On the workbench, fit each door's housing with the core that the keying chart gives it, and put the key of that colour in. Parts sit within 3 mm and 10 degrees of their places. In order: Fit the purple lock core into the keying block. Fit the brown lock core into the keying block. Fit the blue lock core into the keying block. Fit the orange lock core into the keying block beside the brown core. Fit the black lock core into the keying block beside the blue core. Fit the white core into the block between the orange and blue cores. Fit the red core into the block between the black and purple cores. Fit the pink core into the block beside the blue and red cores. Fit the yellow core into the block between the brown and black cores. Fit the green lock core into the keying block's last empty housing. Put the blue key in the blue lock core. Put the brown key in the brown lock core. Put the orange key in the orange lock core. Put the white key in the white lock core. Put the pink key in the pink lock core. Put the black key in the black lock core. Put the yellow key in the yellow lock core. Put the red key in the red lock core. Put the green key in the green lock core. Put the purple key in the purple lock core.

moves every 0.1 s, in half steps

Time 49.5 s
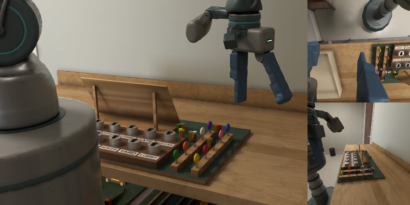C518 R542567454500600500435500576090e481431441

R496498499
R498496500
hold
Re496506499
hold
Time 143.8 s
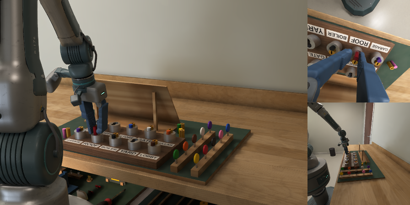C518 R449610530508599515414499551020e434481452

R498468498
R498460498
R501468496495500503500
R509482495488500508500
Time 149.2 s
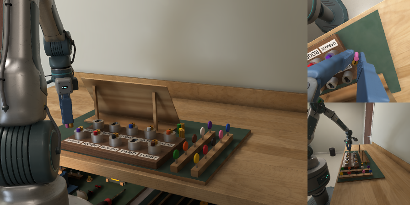C518 R425609553500600500467500594014e428490476

R560464492500466500500
R562480492500464500500
R562488490500464500500
R562494490500464498500
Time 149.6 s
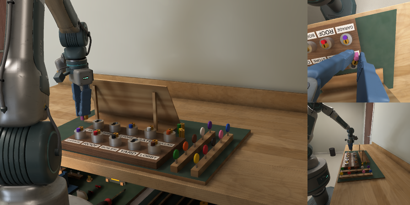C518 R438604552499600500444500583014e433488472

R562496490500464498500
R562498490500464498500
R562500490500464498500
R561504490500466498500
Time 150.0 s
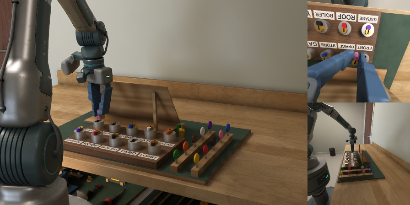C518 R451604550500600500424500565014e438488472

R552506491500470500500
R538508492500478500500
R523510496500486498500
hold
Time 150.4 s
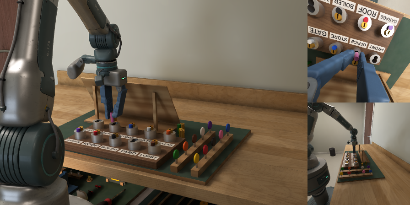C518 R460607549500600500414500551014e441489473

hold
R498496498500500500500
hold
R500498498
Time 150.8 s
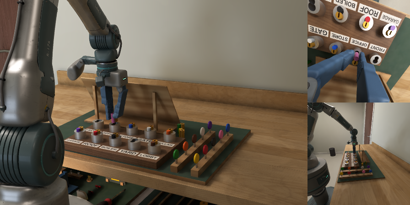C518 R460607549500600500413500550014e441489473

R500504498500502502500
R498512498
R498516498502502502500
R499516496
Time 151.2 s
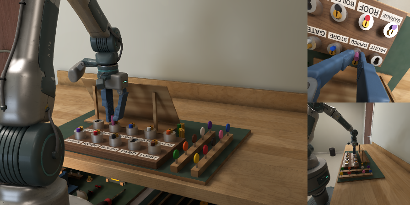C518 R460610550499600500414499551014e442490474

hold
hold
hold
R500500498500500500510
R500500498500500500506
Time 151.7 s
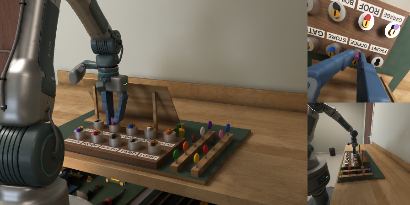C518 R460611549499600501414499551014e442490475

hold
hold
R501496496
hold
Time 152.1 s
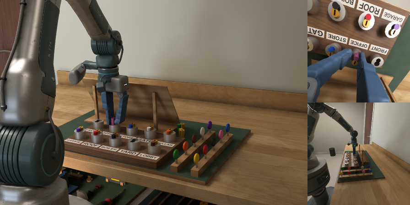C518 R460611549499600501414499551020e442490475

R500494498
R498486498
R496476497
R496466497
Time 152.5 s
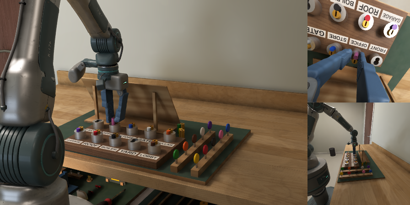C518 R459609549499600501414499551020e441489474

R500464498
R515474496498500500500
R526488492498500498500
R519502493
